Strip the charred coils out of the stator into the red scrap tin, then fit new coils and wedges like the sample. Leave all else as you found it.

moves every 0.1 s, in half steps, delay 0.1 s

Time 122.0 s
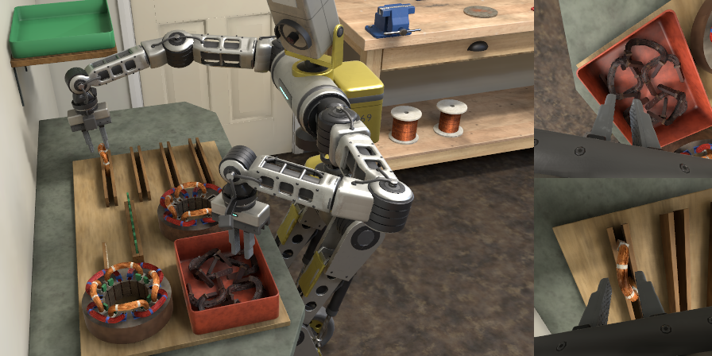C534 R375744650511599503596489526032e435676675 L482724508500600500413500549021e551680489

hold
R500502500
R500500500500500500468
hold
hold
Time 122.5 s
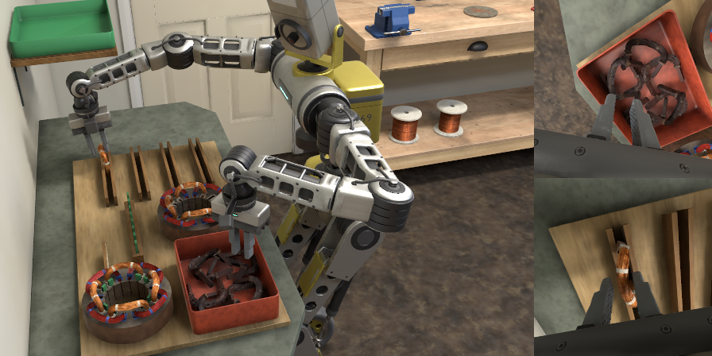C534 R375744650511599503596488526012e435677675 L482724508500600500413500549021e551680489

hold
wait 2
R500486500
R500470500
R500460500
R500460498
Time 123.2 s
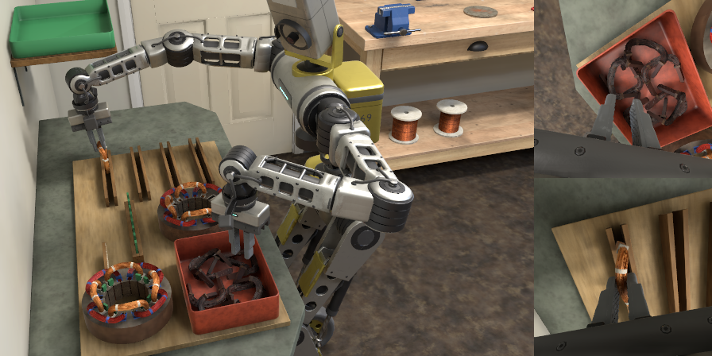C534 R375739650511599503596489526012e435674675 L482724508500600500413500549021e551680489

R500460500
R500456500
R502438498500498500500
R510424492500490500500
R536432477500466500500
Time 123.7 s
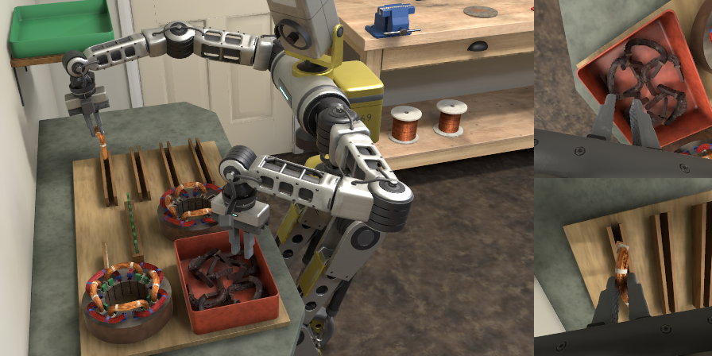C534 R377723648510599504594489532012e436667676 L482724508500600500413500549021e551680489

R560452462500442500500e517444534
R574476453500428500500
R577492449500422498500
R577500447500422498500
R577500447498422498500
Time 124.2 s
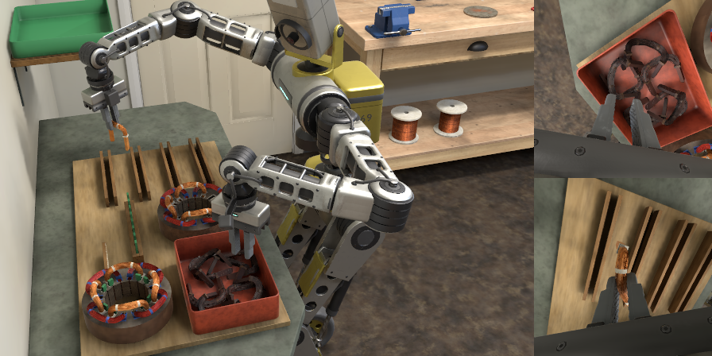C534 R394718637506599510559488580012e440656684 L482724508500600500413500549021e551680489

R577498447498422498500
R577500447500424498500
R575500447500424500500
R576500445500422500500e503486484
R576500445500422500500e502486480
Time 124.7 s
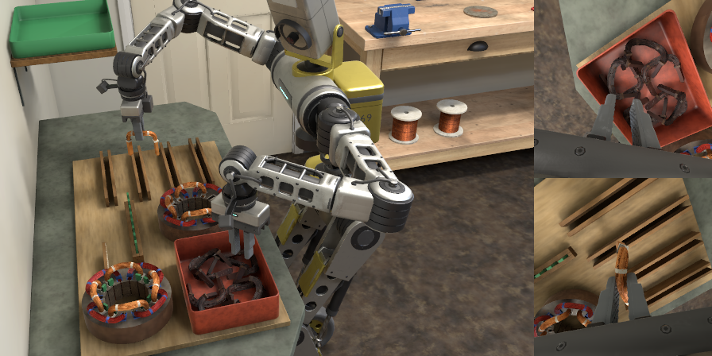C534 R415718623498599512490488599012e441653683 L482724508500600500413500549021e551680489

R576498445500424498500e499490475
R575498447500424498500e500490473
R576500445500424498500
R576500445498424500500
R578500446498424500500
